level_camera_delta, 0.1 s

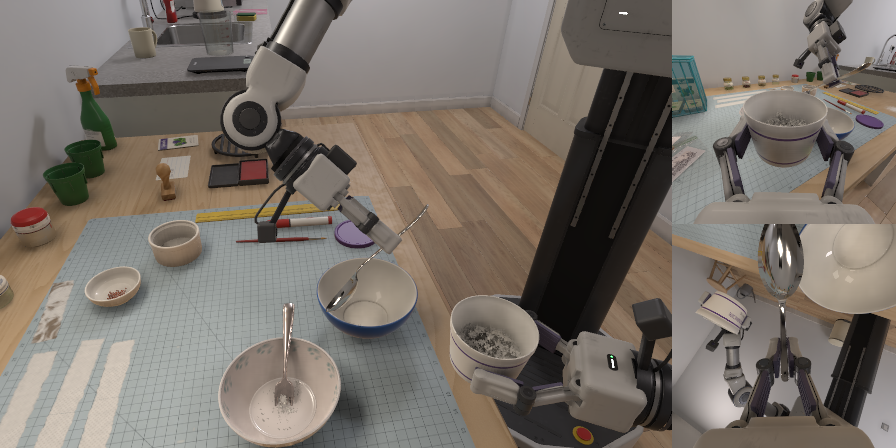R 62 329 443, 75 61 -25, -8 46 88, 9. L 154 362 297, -93 0 37, 37 0 93, 76. Camera 514, 0 57 82, 100 1 0

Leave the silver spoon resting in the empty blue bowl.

R515502530521472515492 L478501508500500500489
